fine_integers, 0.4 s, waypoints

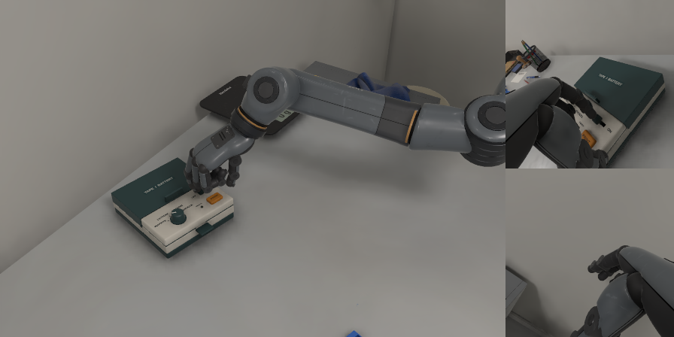R 633 -222 239, 0 0 -100, 100 0 0, 96, tips 17 -13 122, 29 106 124, 6 107 125, -18 107 121. L 528 695 74, 5 -3 -100, -55 -84 -1, 29, tips 17 -15 124, 26 -77 125, 6 -44 75, -13 -40 66. Camera -11 1336 783, 45 -64 -63, -83 -56 -2
63295,-22237,23864,22220,22206,-4,9600,1683,-1268,12194,2905,10594,12350,560,10698,12462,-1797,10677,12109,52847,69486,7401,29994,-8938,903,2877,1670,-1520,12355,2628,-7708,12485,560,-4388,7497,-1310,-4008,6646

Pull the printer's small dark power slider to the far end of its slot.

63337,-22159,23842,22221,22202,-4,9600,1682,-1267,12195,2905,10594,12350,560,10697,12462,-1797,10676,12109,52554,68697,6636,30002,-8930,856,2865,1709,-1514,12354,2640,-7640,12509,560,-4389,7507,-1314,-4008,6655
